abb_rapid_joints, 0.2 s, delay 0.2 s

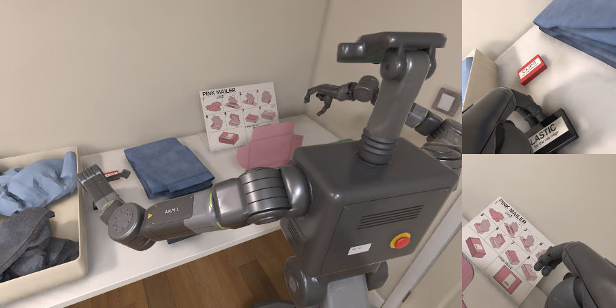R joints 73 59 -58 109 61 -51 27, 559 -210 314, 38 18 -91, 82 38 42, 60, tips 15 9 124, 24 84 125, 7 84 125, -10 40 66, -21 39 60. L joints 31 57 -16 50 69 -49 -20, 497 639 14, 0 0 -100, -99 -17 0, 41, tips 15 -17 124, 24 -73 125, 6 -73 125, -10 -40 61, -21 -40 55. Torso joints 318. Base. Camera -369 410 791, 79 -24 -57, -25 -97 5
T_ROB_R: MoveAbsJ [73.5,59.2,-58.1,109.2,61.4,-51.0,27.1], vmax, fine, tool0;
T_ROB_R: g_MoveTo 59.6;
T_ROB_R: Set_thumb [15.4,9.5,124.4];
T_ROB_R: Set_index [23.5,84.0,125.3];
T_ROB_R: Set_middle [6.8,84.1,125.1];
T_ROB_R: Set_ring [-9.6,39.8,65.9];
T_ROB_R: Set_little [-21.2,38.7,59.8];
T_ROB_L: MoveAbsJ [31.2,56.8,-16.1,50.2,68.9,-49.2,-20.0], vmax, fine, tool0;
T_ROB_L: g_MoveTo 40.5;
T_ROB_L: Set_thumb [15.3,-17.2,124.1];
T_ROB_L: Set_index [23.8,-72.7,125.3];
T_ROB_L: Set_middle [6.3,-72.8,124.9];
T_ROB_L: Set_ring [-9.5,-40.0,61.0];
T_ROB_L: Set_little [-20.8,-40.1,55.2];
Set_torso [318.3];
Set_base [0.0,0.0,0.0];

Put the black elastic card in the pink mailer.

T_ROB_R: MoveAbsJ [73.5,59.2,-58.1,109.3,61.4,-51.0,27.1], vmax, fine, tool0;
T_ROB_R: g_MoveTo 59.4;
T_ROB_R: Set_thumb [15.3,9.8,124.4];
T_ROB_R: Set_index [23.6,84.5,125.4];
T_ROB_R: Set_little [-21.0,38.6,59.8];
T_ROB_L: MoveAbsJ [31.1,59.7,-15.7,55.0,68.4,-52.6,-16.1], vmax, fine, tool0;
T_ROB_L: g_MoveTo 25.5;
T_ROB_L: Set_thumb [16.0,-28.5,122.3];
T_ROB_L: Set_index [22.9,-65.1,123.9];
T_ROB_L: Set_middle [6.2,-67.3,123.8];
T_ROB_L: Set_ring [-9.5,-40.4,57.8];
T_ROB_L: Set_little [-20.9,-40.4,52.9];
Set_base [0.0,-0.1,0.0];
